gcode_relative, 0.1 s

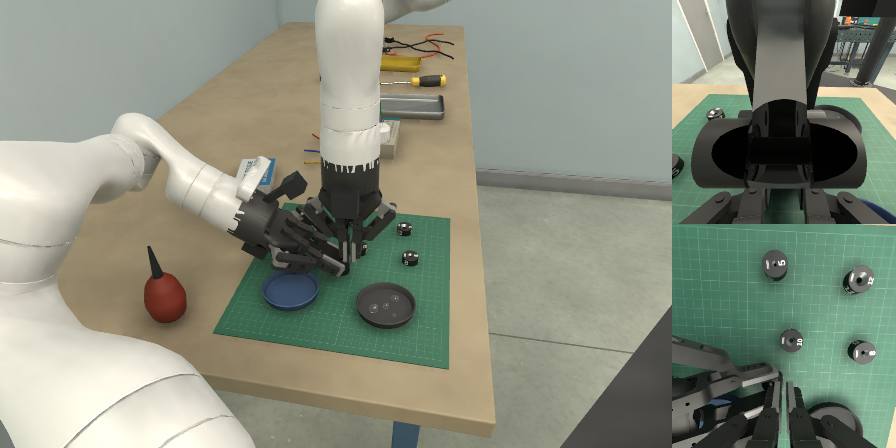R 492 11 901, 0 0 -100, -77 -64 0, 4. L 516 31 876, -66 -56 -50, -65 76 0, 24. Camera 102 362 1307, 63 -53 -57, -65 -76 -2

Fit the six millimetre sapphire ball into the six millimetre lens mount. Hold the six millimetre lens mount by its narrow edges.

T1 G91 G1 X1.6 Y2.1 Z-0.8 A0.0 B0.0 C0.0 S0.0
T2 G91 G1 X0.0 Y0.0 Z0.0 A0.0 B0.0 C0.0 S22.5
